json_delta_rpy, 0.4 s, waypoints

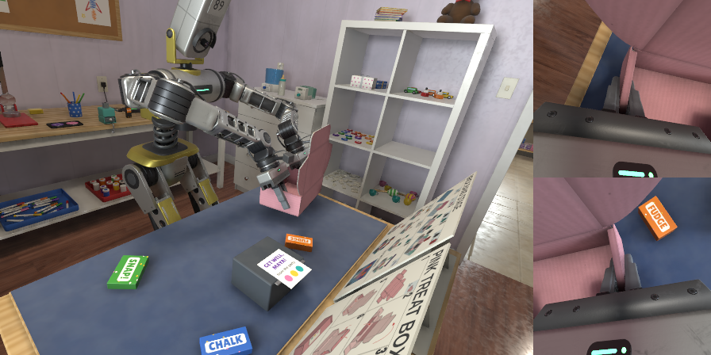R 537 -106 77, 58 -1 -82, 0 -100 1, 9. L 538 104 76, 57 0 -82, -1 -100 0, 9. Base. Camera 796 -816 494, -39 82 -41, 88 47 11

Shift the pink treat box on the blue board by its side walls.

{"right": {"rotation": {"roll": -0.1, "pitch": 0.1, "yaw": 0.9}, "grip": 0.07}, "left": {"position": {"x": 0.9, "y": -1.8, "z": 0.0}, "rotation": {"roll": 0.3, "pitch": -0.1, "yaw": 0.6}, "grip": 0.07}, "base": {"forward": 0.0, "left": 0.0, "turn_left": 3.9}}
